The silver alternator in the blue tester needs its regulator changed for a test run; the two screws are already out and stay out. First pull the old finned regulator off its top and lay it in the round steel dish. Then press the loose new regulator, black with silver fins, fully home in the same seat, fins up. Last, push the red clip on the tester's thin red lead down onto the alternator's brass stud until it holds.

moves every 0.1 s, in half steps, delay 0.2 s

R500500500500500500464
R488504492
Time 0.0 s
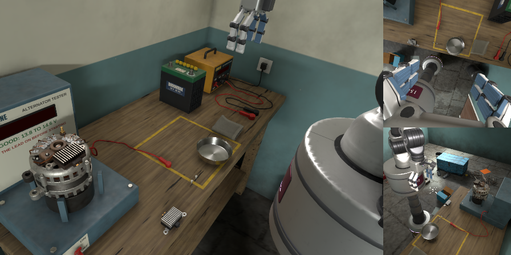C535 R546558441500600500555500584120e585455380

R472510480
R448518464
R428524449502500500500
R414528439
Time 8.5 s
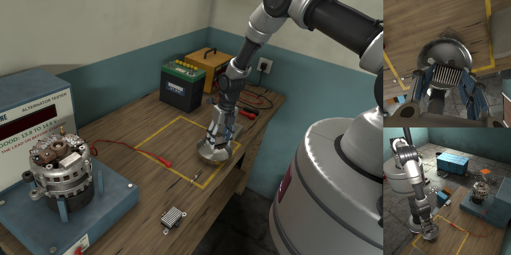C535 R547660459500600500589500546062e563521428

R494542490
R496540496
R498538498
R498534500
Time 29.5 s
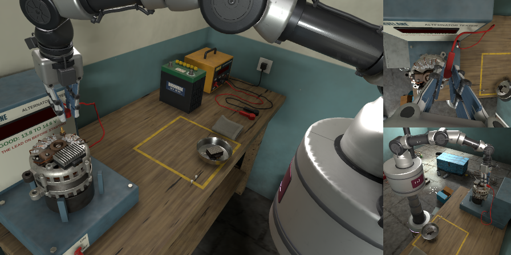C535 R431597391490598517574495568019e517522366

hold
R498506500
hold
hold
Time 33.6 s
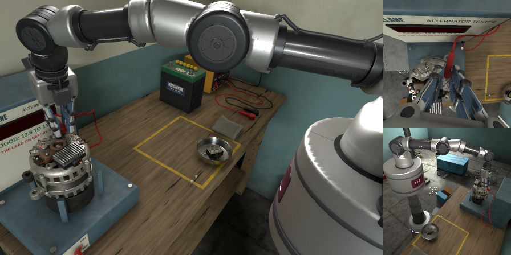C535 R429607391489598518573496568019e516532366

hold
hold
R502500500
hold
hold
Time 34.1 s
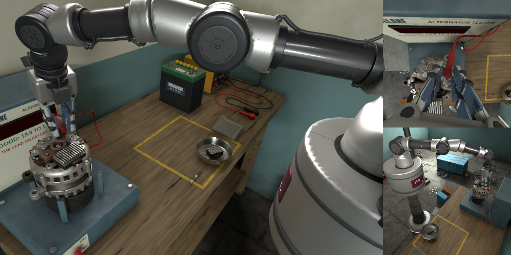C535 R429606391489598518574496568034e516532366

R502492500
R504472496
R508448494
R520432492
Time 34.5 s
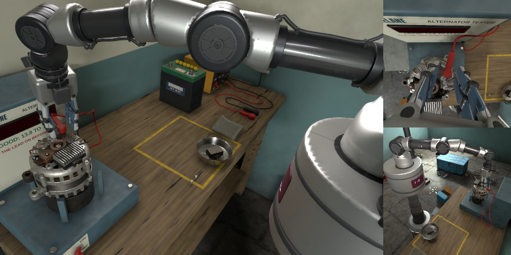C535 R429605391489598518574496568042e516530366

R540426488
R564428484
R578438483
R580450485
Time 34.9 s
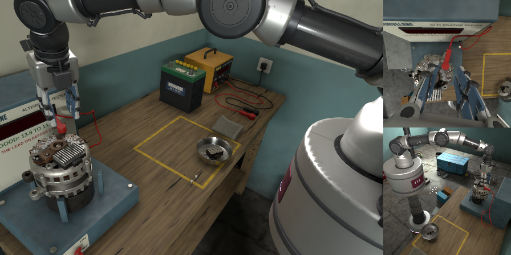C535 R434592389489598518574496568042e521506365

R566464486
R550474490
R532484494
hold
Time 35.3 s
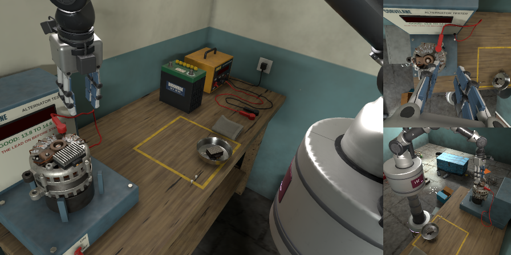C535 R448582386488598518573496568042e531487363

hold
hold
hold
hold
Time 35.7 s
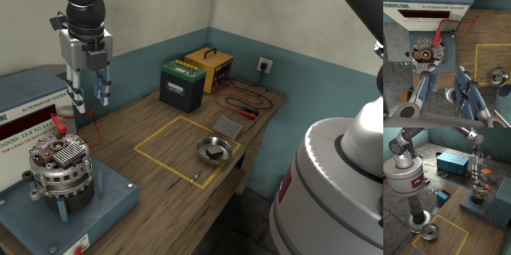C535 R451581386489598518573496568042e532485363

hold
hold
R500500500
hold
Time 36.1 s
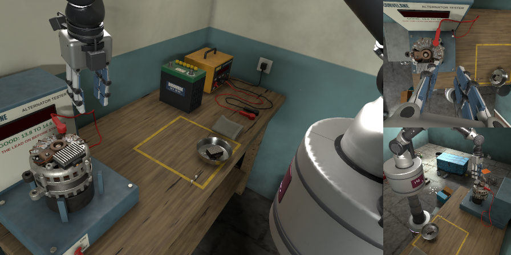C535 R451581386489598518574496568042e532486363

hold
hold
hold
hold
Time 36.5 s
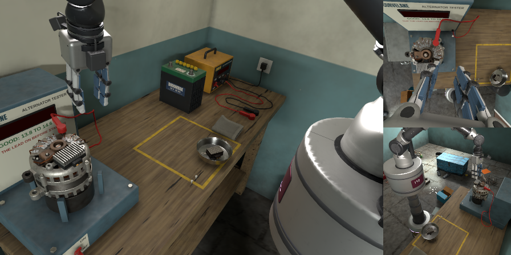C535 R451581386489598518574496568042e532486363

hold
hold
hold
hold
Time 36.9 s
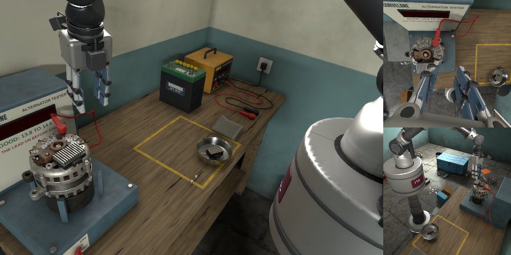C535 R451581386489598518574496568042e532486363

done
